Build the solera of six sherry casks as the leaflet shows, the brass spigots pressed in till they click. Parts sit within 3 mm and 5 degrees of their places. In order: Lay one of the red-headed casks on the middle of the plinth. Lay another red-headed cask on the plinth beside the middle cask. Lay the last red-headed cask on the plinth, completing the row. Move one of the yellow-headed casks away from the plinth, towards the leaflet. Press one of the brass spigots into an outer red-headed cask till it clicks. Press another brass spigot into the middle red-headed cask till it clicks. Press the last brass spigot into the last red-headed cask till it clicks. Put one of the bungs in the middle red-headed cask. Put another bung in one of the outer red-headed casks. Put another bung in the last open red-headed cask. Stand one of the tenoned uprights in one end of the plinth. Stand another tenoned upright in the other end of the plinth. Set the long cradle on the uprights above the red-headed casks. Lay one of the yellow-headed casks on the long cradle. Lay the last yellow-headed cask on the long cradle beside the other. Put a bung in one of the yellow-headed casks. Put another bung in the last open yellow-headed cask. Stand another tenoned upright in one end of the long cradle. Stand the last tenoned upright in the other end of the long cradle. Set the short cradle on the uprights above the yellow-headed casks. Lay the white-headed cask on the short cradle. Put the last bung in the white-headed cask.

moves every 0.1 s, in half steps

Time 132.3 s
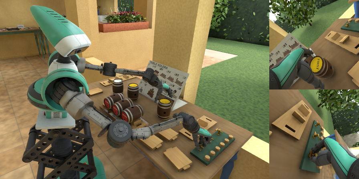C526 R590667426512597480589498545004t514536625i525555626m506556625r490540560l479540555e486619389 L549639500507600504411508455096t515515622i521391623m504391624r488391620l471392600e457605541

R500496500r500501497l500501498
R500494500l500501498
R500486500t503513496m500495497l500501498
R499476498r500501499l500501498
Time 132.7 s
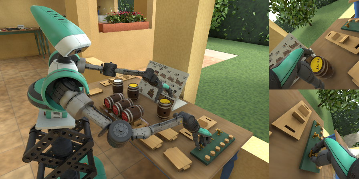C526 R590666426513597480589498545004t515536625i525554626m506556625r490541557l478541552e486619389 L549639500507600504411508455096t515515622i521391623m504391624r488391620l471392600e457605541

R499468498
R500460500t503514496i497492497r499501499
R500462500m499495498r499501499e506482495
R500468500
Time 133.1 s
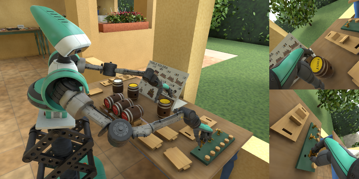C526 R590658426513597480589498545004t515536625i525554626m507555625r490542556l478542551e486616388 L549639500507600504411508455096t515515622i521391623m504391624r488391620l471392600e457605541

R498478501r500501499
R498488501
R500494500
hold
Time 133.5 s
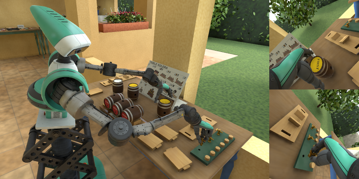C526 R590655426513597480589498545004t515536625i525555626m506555625r490543556l478542551e487615387 L549639500507600504411508455096t515515622i521391623m504391624r488391620l471392600e457605541

hold
hold
L500482500498500501500
L503464500
L504454499497500503500e509470495
